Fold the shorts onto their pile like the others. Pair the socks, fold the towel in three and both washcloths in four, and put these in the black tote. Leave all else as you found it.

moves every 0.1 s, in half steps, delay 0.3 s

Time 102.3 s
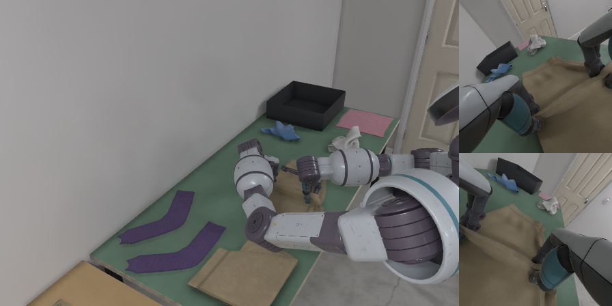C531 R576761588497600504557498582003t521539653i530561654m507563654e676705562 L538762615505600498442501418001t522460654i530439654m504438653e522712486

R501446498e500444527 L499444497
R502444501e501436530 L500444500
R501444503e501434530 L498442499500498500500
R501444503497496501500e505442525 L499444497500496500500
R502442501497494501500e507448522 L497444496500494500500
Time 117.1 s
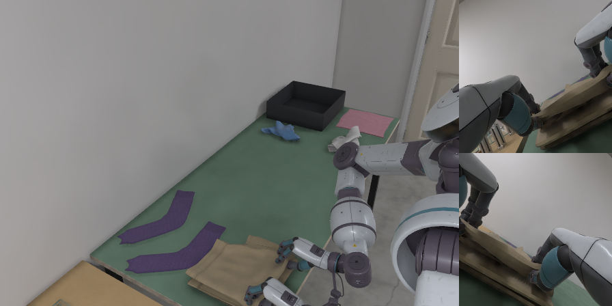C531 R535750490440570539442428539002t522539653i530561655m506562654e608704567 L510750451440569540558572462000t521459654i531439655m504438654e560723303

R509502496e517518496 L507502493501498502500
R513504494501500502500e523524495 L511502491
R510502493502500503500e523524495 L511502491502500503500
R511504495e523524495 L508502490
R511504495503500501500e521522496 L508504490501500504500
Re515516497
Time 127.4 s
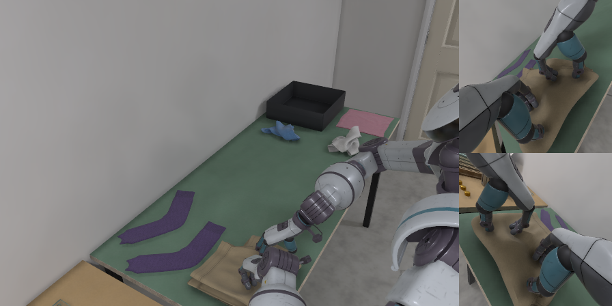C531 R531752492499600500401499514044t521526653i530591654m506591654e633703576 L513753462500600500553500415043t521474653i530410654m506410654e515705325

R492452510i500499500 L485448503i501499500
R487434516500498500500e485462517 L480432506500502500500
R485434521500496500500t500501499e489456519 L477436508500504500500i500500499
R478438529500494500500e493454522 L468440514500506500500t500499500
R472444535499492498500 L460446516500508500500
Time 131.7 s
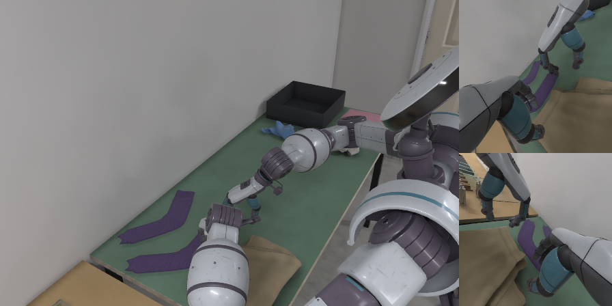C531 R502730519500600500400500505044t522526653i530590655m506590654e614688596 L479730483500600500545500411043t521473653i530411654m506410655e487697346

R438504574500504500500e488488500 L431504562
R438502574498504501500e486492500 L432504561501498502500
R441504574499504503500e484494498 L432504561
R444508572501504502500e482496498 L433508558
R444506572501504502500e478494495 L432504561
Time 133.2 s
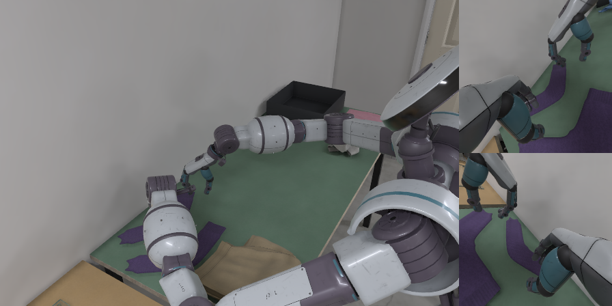C531 R460736571501600500401501514043t522526653i530590655m506589654e598683593 L431736526501600500546499411042t521473653i530411655m506411655e476701396

R453548567 L443548556e507496569
R457550562502502503500 L447546551504498502500e510498570
R462546556 L454544547
R471536543501502502500 L464536536
R479526530501502502500 L474526526
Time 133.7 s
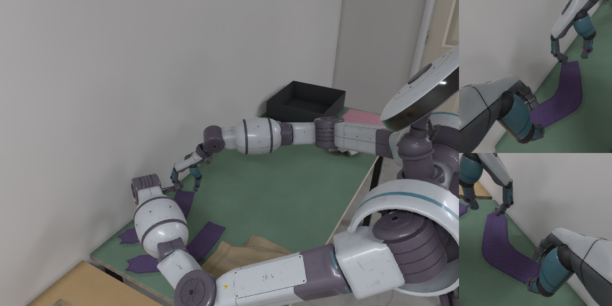C531 R447746588499600499401500516043t522526653i530590655m506589654e588684588 L416746540501600500546500411042t521473653i530411655m506411655e476699414

R491516515 L486516512
hold
hold
hold
hold
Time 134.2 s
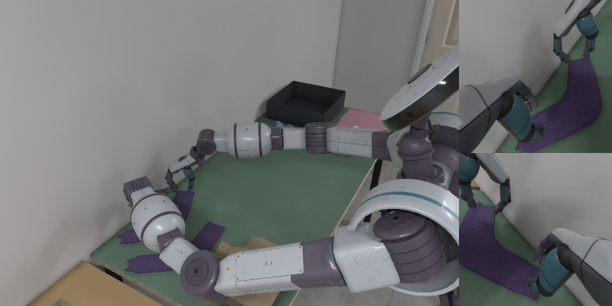C531 R440754598499600499402499517043t522526653i530590655m506589654e579687582 L408754548501600501547501412042t521473653i530411655m506411655e478698428

hold
hold
R497500499
hold
hold
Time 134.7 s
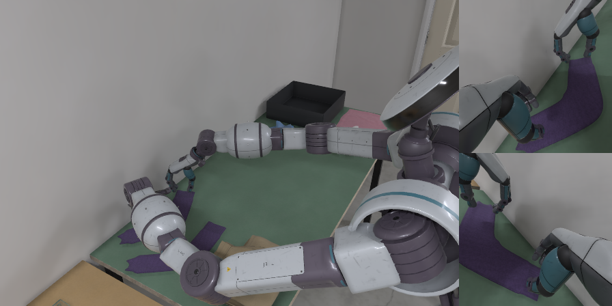C531 R440754598499600500402499517043t522526653i530590655m506589654e580687582 L408754548500600501547501412042t521473653i530411655m506411655e478698427

L498502501
hold
L500500500
R502506499 L498506497
R501516497 L492518491
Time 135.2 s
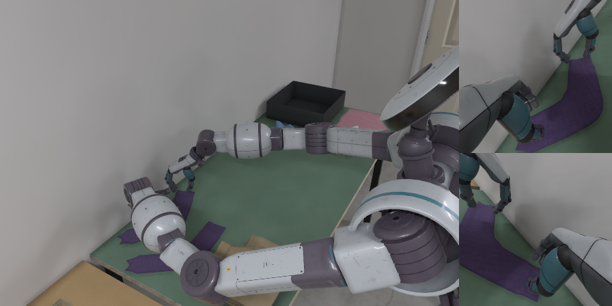C531 R440754598499600500402499517043t522526653i530590655m506589654e579687582 L408754548500600501547501412042t521473653i530411655m506411655e478698427

R499528496 L488530486
R498530497 L485534484
R499524498 L487528487
L494514494
hold
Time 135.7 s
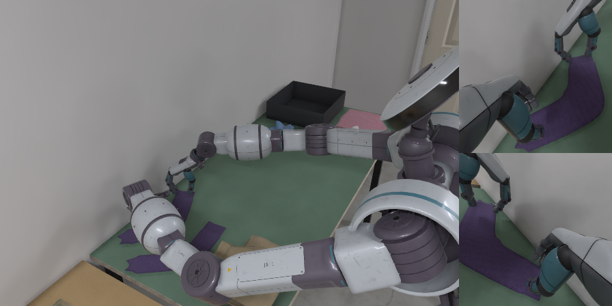C531 R440757597499600500401499517043t522526653i530590655m506589654e579688581 L407757547500600501547501412042t521473653i530411655m506411655e479699427

hold
hold
R500510500 L499510498
R498516501 L499516498
R500520500 L500522500
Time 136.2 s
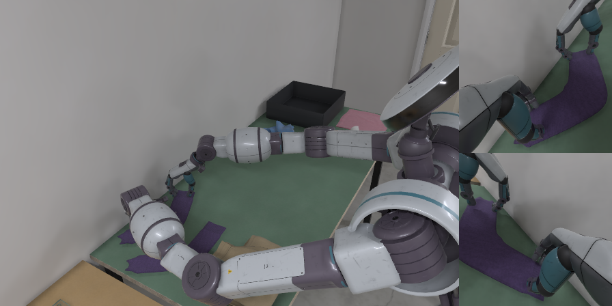C531 R440760597498600500402498517043t522526653i530590655m506589654e579689580 L406761545500600501547501412042t521473653i530411655m506411655e479700427

R500516500 L499518503
R500510500 L501512502
hold
hold
Ri500499499 L498506501m500499500
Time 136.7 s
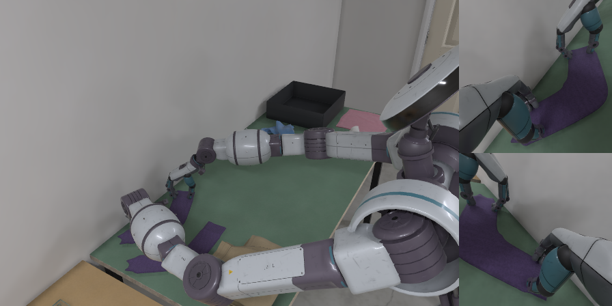C531 R440763597498600500402498517043t522527653i530589655m506589654e578691579 L405764545500600501547501412042t521474653i530411655m506411655e480701428

hold
Rt500502500i500495499m500497500 Lt500497500i500504500m500504500
Rt500504500i500496500m500495500 Lt500496500i500506500m500505500
hold
Ri500497500m500496500 Lt500496500i500506500m500505500
Rt500503500i500497500m500496500 Lt500496500i500506500m500505500
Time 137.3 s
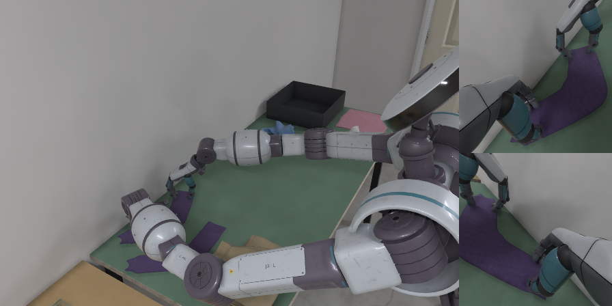C531 R440763597499600500402499517041t521527653i530588654m506589654e578691579 L406764545500600501547501412041t521473653i530412655m506411654e480701428

Rt500503500i500496500m500496500 Li500506500m500505500
Rt500504500m500496500 Lt501496500i500506500m500505500
Rt500504500i500497500m500496500 Lt501495500i500506500m500505500
Rt500504500i500496500m500496500 Li500506500m500505500
Rt500504500m500496500 Lt500495500i500507499m500505500
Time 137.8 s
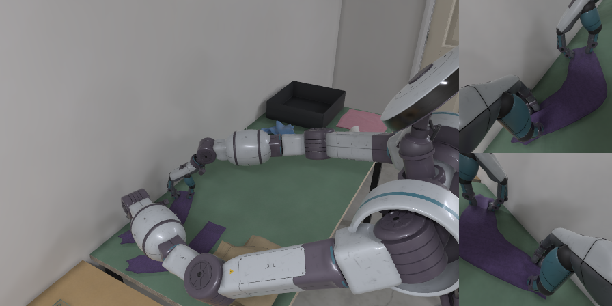C531 R440763597499600500402499517032t521530653i530582654m506582654e578691579 L406764545500600501547501412028t521469653i530421655m506420654e480701428

Rt500504500i500496500m500496500 Lt500495500i500507499m500505500
Rt500504500i500496500m500496500 Lt500495500i500506500m500505500
Rt500505500i500496500m500496500 Lt500495500i500505500m500505500
Ri500496500m500495500 Lt500495500i500505500m500505500
Rt500505500i500496500m500495500 Lt500495500i500506499m500505500
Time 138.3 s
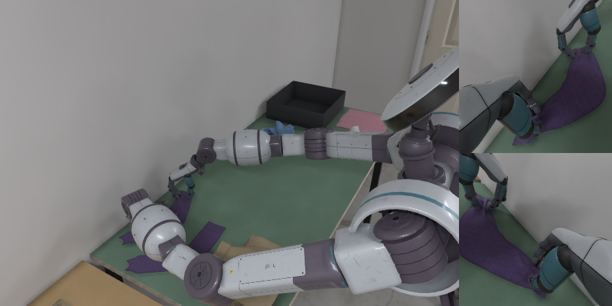C531 R440763597499600500402499517022t521535653i530578654m506576654e578691579 L406764545500600501547501412014t521463653i530430654m506427654e480702428

Rt500505500i500496500m500495500 Lt500494500i500505499m500505500
Rt501505500i500495500m500495500 Lt500494500m500505500
Rt501505500i500495500m500495500 Lt500493500m500505500
Rt501506500i500495500m500495500 Lt501492498i500505499m500502499
Rt500506500i500495500m500495500 Lt503477492i499515494m500507496
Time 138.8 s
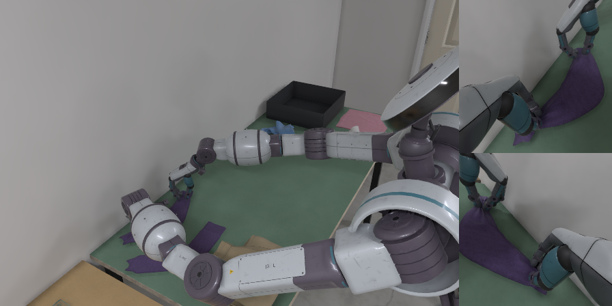C531 R440763597499600500402499517011t521540653i530572655m506569654e578691579 L406764545500600501547501412001t521457654i530437655m506435655e480701428

Rt500506500i500494500m500496500 Lt504465485i498524490m501511494
Rt500507500i500494500 Lt505461482i498526487m501513493
Rt501509498i500495498m500497499
Rt502523492i499486494m501492496 Li498520490
Rt504536485i498478490m501488494 Lt506463483
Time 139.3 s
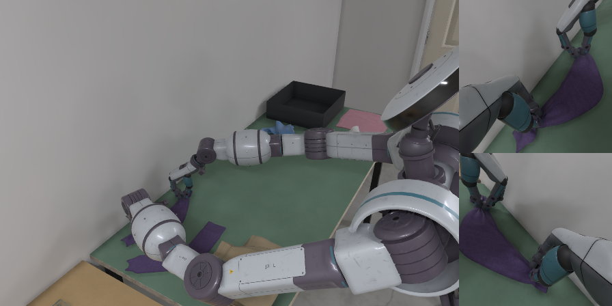C531 R440762597498600500402498517000t521545654i530566655m506562655e578691579 L406764545500600501547501412000t521454654i530438655m506438654e480701428

Rt505539482i498474488m501488493 Lm503511494
Lm503512494
Rt506531484m502492495
hold
hold
